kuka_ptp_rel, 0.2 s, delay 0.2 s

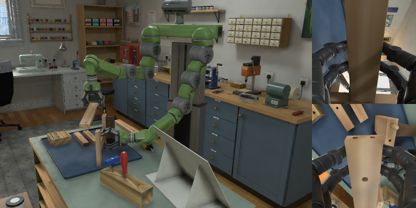R joints 3 20 69 24 120 148 -13, 604 -225 269, 0 0 -100, -64 77 0, 42, tips 18 -28 145, 18 30 145, -18 30 146, -18 -29 145. L joints -16 27 -15 57 -75 44 -135, 647 -110 103, 65 -76 -3, 2 -2 100, 42, tips 18 30 144, 18 -28 144, -18 -29 144, -18 30 145. Torso joints 796. Base. Camera 1688 1002 747, -78 -56 -28, -58 81 2

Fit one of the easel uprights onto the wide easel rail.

R: PTP_REL {A1 0.10, A2 -0.23, A3 -0.35, A4 0.39, A5 0.42, A6 -0.21, A7 0.14}
R: GRIP(27.6)
L: GRIP(27.6)
